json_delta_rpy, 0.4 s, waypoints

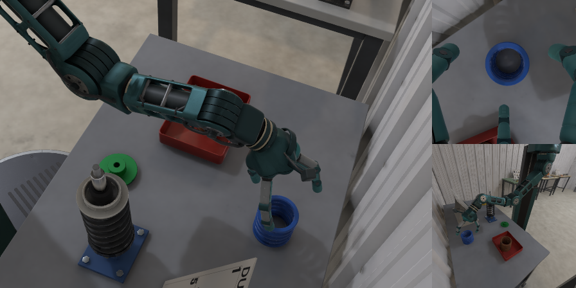R 327 -596 134, 5 -36 -93, -82 51 -24, 127, tips 0 -72 153, 62 36 152, -62 36 153. Base. Camera -132 -818 986, 43 38 -82, 73 -67 7

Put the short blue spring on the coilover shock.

{"arm": {"position": {"x": -2.4, "y": -8.0, "z": -1.1}, "rotation": {"roll": -0.7, "pitch": -0.2, "yaw": -0.5}, "grip": 0.85, "thumb": {"thumb_x": 0.0, "thumb_y": 0.2, "thumb_z": -0.1}, "index": {"index_x": 0.3, "index_y": 0.2, "index_z": -0.1}, "middle": {"middle_x": 0.3, "middle_y": 0.3, "middle_z": -0.7}}}
